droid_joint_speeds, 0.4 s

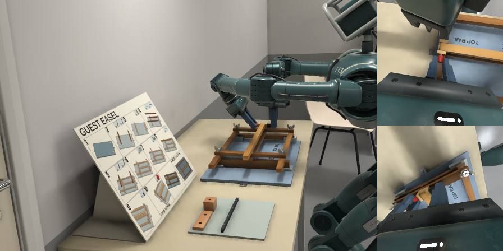R joints 92 16 -84 109 -86 95 -162, 355 5 863, -1 0 -100, -97 26 1, 0. L joints 94 9 -96 62 -51 101 -129, 436 5 863, -58 -13 -80, 1 98 -17, 14. Torso joints 255. Base. Camera 151 1701 1323, 30 -92 -26, -95 -29 -6

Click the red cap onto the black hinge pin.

[-0.01, 0.00, -0.01, -0.08, -0.02, 0.00, -0.08, 1.00, -0.01, 0.08, 0.01, 0.20, 0.00, -0.08, 0.10, 1.00, 0.000, 0.000, 0.000, 0.000]
